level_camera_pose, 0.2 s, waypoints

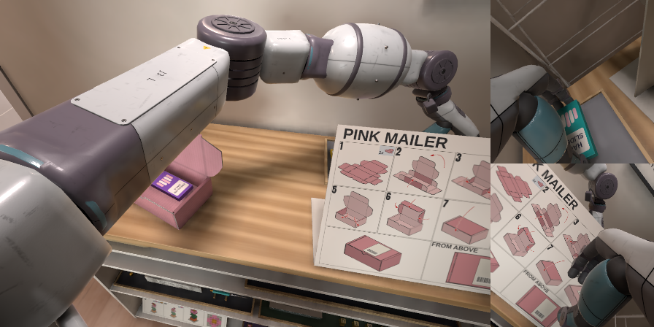R 426 304 171, 20 97 12, 5 -13 99, 51, tips 21 22 153, 30 94 154, 6 94 155. L 508 424 485, 0 100 1, -97 0 25, 95, tips 21 -2 153, 30 -116 155, 6 -118 154. Base. Head 38 42. Camera 511, 0 67 74, 100 0 0
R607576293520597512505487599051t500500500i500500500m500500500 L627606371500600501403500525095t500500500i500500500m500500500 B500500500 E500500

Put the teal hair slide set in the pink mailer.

R607576293521597512505487599052 L620595371500600500403499526080t500489501i500506501m500504500
